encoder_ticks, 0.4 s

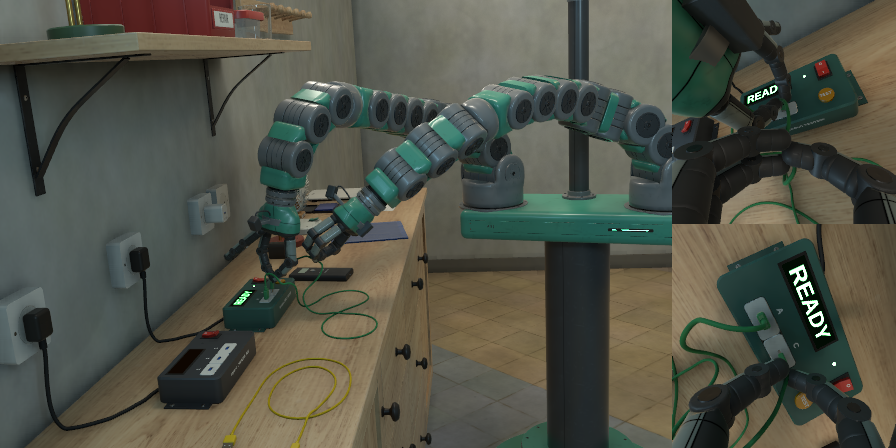R joints 32 25 -12 1 -5 32 87, 810 -475 877, 5 -20 -98, -13 -97 19, 43, tips 0 -4 143, 12 104 127, -12 7 146. L joints -56 23 16 8 32 12 -4, 773 -407 907, 39 -68 -62, -88 -8 -47, 0, tips 0 7 130, 12 -3 130, -12 -2 132. Camera 1986 239 1279, -88 -42 -22, -42 91 -8
2416,2332,1915,2060,1994,2407,3037,43,0,-4,143,12,104,127,-12,7,146,1414,2311,2224,2140,2415,2186,2003,0,0,7,130,12,-3,130,-12,-2,132

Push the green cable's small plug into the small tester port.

2417,2331,1915,2061,1994,2407,3036,29,0,1,140,12,104,127,-12,1,142,1414,2311,2224,2140,2415,2186,2003,0,0,5,128,12,-2,129,-12,2,129
